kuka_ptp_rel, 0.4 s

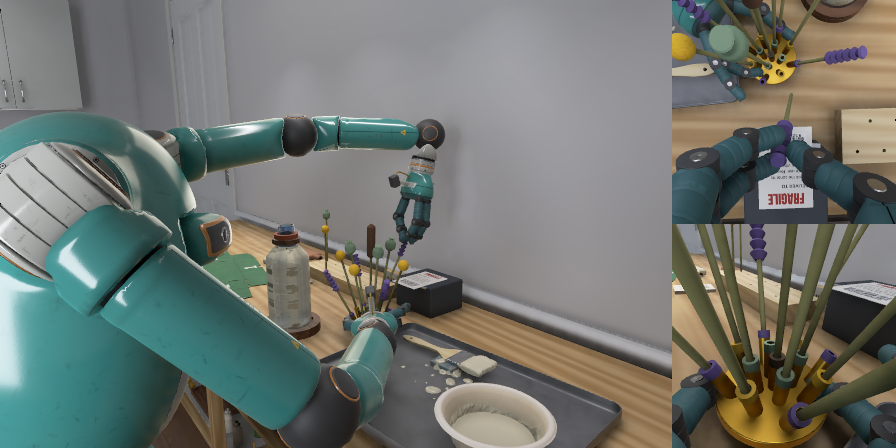R joints 58 17 -64 75 111 -10 15, 478 217 34, 26 94 -21, 96 -23 14, 88, tips 0 -56 150, 12 76 146, -12 24 146. L joints 104 52 -86 48 -68 100 127, 579 285 193, -25 -7 -96, -32 95 1, 1, tips 0 10 145, 12 -8 147, -12 -9 146. Torso joints 455. Base. Camera 211 -711 447, 20 96 -21, 98 -21 -3

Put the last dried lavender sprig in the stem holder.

R: GRIP(73.3)
L: PTP_REL {A1 -0.50, A2 -7.19, A3 -0.32, A4 -7.06, A5 1.11, A6 1.86, A7 3.46}
L: GRIP(0.0)
